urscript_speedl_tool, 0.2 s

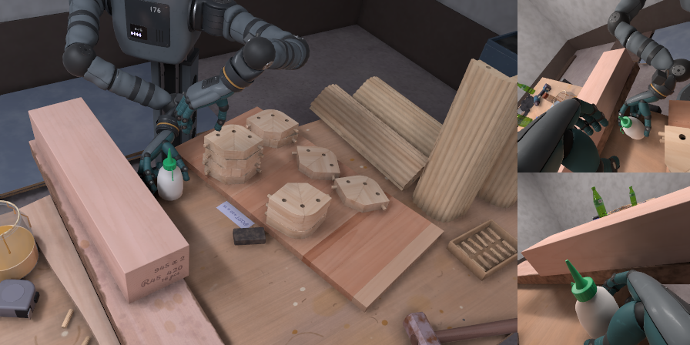R -135 881 912, 47 53 -71, -82 -3 -57, 76, tips 16 1 124, 24 92 126, 7 92 125, -10 40 66, -21 39 59. L -53 680 895, 0 100 0, 100 0 -4, 48, tips 15 -15 124, 21 -78 126, 4 -78 125, -13 -79 122, -27 -81 109. Camera 921, 7 67 74, 99 -10 0

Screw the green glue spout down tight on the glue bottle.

speedl(in_tool([-0.001, 0.001, -0.007, 0.00, 0.00, 0.00]), a=5) # right
rq_move(51) # right
set_thumb([0.000, 0.000, 0.000]) # right
set_index([0.000, 0.000, 0.000]) # right
set_middle([0.000, 0.000, 0.000]) # right
set_ring([0.000, 0.000, 0.000]) # right
set_little([0.000, 0.000, 0.000]) # right
speedl(in_tool([0.000, 0.000, 0.000, 0.00, 0.00, 0.00]), a=5) # left
rq_move(128) # left
set_thumb([0.000, 0.000, 0.000]) # left
set_index([0.000, 0.000, 0.000]) # left
set_middle([0.000, 0.000, 0.000]) # left
set_ring([0.000, 0.000, 0.000]) # left
set_little([0.000, 0.000, 0.000]) # left
